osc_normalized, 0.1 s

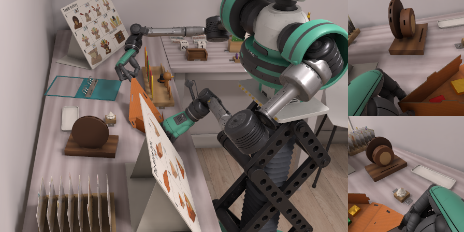R 359 -437 105, -19 61 -77, 97 24 -5, 0, tips 21 44 80, 17 46 124, 6 44 75, -10 40 66, -23 39 60. L 327 -135 30, 5 -40 -92, -99 -15 1, 0, tips 15 -39 123, 15 -61 125, 7 -45 63, -10 -43 56, -22 -42 51. Base. Camera 902 1258 978, -34 -80 -50, -93 36 5

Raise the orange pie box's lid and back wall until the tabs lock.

[-0.014, 0.117, 0.008, -0.025, 0.031, -0.034, 1.00, 0.000, 0.000, 0.000, 0.000, 0.000, 0.000, 0.000, 0.000, 0.000, 0.000, 0.000, 0.000, 0.000, 0.000, 0.000, 0.000, 0.000, 0.000, 0.000, 0.000, 0.000, 1.00, 0.000, 0.000, 0.000, 0.000, 0.000, 0.000, 0.000, 0.000, 0.000, 0.000, 0.000, 0.000, 0.000, 0.000, 0.000, 0.000, 0.000, 0.000]
